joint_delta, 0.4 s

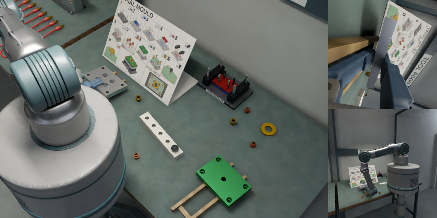R joints -79 96 103 78 -84 108, 337 310 55, 99 -3 -17, 17 0 99, 19. Torso joints 438. Base. Camera -175 -593 1156, 43 44 -79, 71 -70 0

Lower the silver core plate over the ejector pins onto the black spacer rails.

R489521480541426503481 B500500500
